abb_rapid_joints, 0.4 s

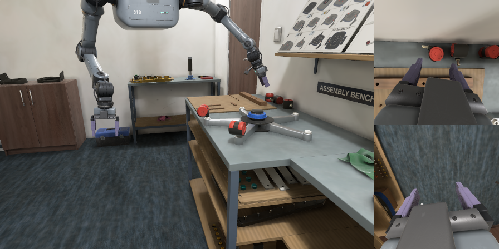R joints -42 12 -4 111 2 -67 22, 171 -295 -12, 4 -11 -99, -21 -97 10, 94. L joints 97 130 -139 89 -22 -13 111, 46 764 118, 18 39 -90, 91 -41 1, 70. Torso joints 543. Base. Camera 1324 -354 363, -88 37 -30, 40 92 -3
T_ROB_R: MoveAbsJ [-41.8,12.1,-4.2,111.1,1.7,-67.5,21.5], vmax, fine, tool0;
T_ROB_R: g_MoveTo 94.0;
T_ROB_L: MoveAbsJ [97.0,130.2,-139.4,88.6,-22.2,-13.3,111.4], vmax, fine, tool0;
T_ROB_L: g_MoveTo 70.3;
Set_torso [542.5];
Set_base [0.0,0.0,0.0];

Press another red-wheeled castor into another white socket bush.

T_ROB_R: MoveAbsJ [-41.8,12.1,-4.2,110.9,1.7,-67.3,21.5], vmax, fine, tool0;
T_ROB_L: MoveAbsJ [106.9,128.5,-145.8,80.0,-23.0,-12.3,108.0], vmax, fine, tool0;
Set_torso [543.4];
Set_base [0.1,0.0,0.0];
